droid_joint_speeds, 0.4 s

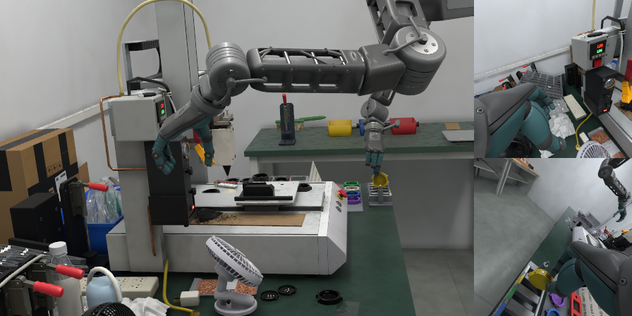R joints 50 52 -119 86 -40 29 45, 247 -233 97, 5 12 -99, -45 89 8, 1, tips 15 35 124, 16 59 126, 7 45 66, -10 41 59. L joints -40 30 63 94 78 -66 -17, 230 690 367, 16 -29 -94, -88 -48 0, 60, tips 15 -9 125, 21 -84 125, 5 -84 125, -13 -85 122. Torso joints 621. Base. Camera -503 1477 629, 60 -77 -24, -80 -60 -7

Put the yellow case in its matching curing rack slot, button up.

[-0.08, -0.02, 0.08, -0.10, 0.05, 0.05, -0.11, 1.00, 0.000, 0.000, 0.000, 0.000, 0.000, 0.000, 0.000, 0.000, 0.000, 0.000, 0.000, 0.000, 0.00, 0.00, 0.00, 0.00, 0.00, 0.00, 0.00, 0.38, 0.000, 0.000, 0.000, 0.000, 0.000, 0.000, 0.000, 0.000, 0.000, 0.000, 0.000, 0.000, 0.000, 0.000, 0.000, 0.000]
